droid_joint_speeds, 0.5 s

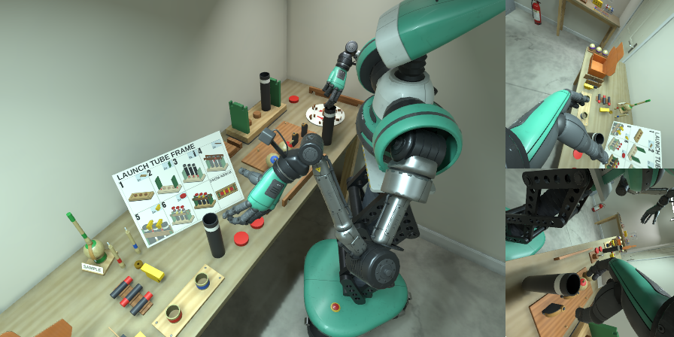R joints -46 18 67 132 -81 102 69, 165 -406 235, 45 -3 -89, 6 100 0, 65, tips 15 6 124, 24 86 126, 7 87 126, -10 40 66, -22 39 60. L joints 21 43 15 135 37 -111 120, 439 340 452, 72 -43 -54, -21 -88 42, 96, tips 15 12 123, 21 -106 124, 4 -106 125, -13 -107 122, -28 -104 102. Torso joints 438. Base. Camera 300 863 1057, 12 -71 -70, -99 -11 -6

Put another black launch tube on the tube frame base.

[-0.04, -0.04, 0.02, 0.03, 0.02, 0.05, -0.07, 0.32, 0.000, 0.000, 0.000, 0.000, 0.000, 0.000, 0.000, 0.000, 0.000, 0.000, 0.000, 0.000, 0.000, 0.000, 0.000, 0.00, 0.00, 0.01, 0.00, 0.00, 0.00, 0.00, 0.00, 0.000, 0.000, 0.000, 0.000, 0.000, 0.000, 0.000, 0.000, 0.000, 0.000, 0.000, 0.000, 0.000, 0.000, 0.000, 0.000, 0.000, 0.000, 0.000]
